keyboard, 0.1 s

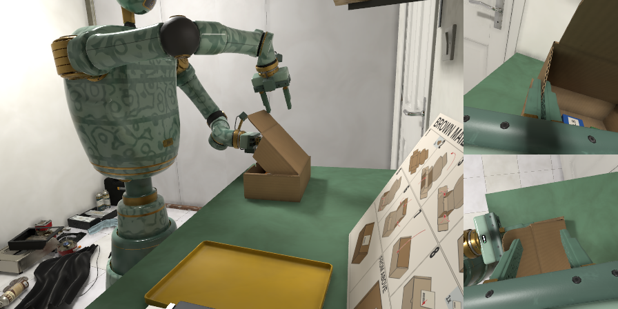R 147 100 1055, 27 91 31, 93 -15 -35, 59. L 145 224 1087, 95 8 -30, -29 -9 -95, 3. Base. Camera 349, -1 23 97, 100 6 0

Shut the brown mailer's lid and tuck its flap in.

R> a6 f8 w2 L> x3
